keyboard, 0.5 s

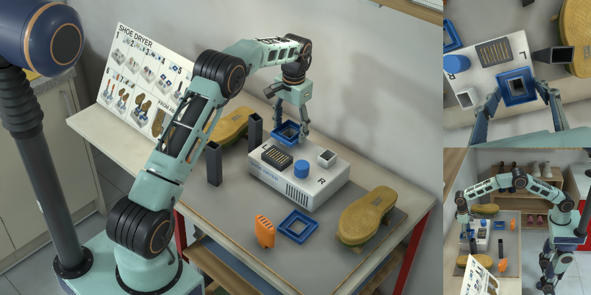R 175 1053 1239, 0 100 -1, -70 1 71, 81. Base. Camera 1187, -2 67 74, 100 3 0

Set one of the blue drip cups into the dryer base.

> f12 x5
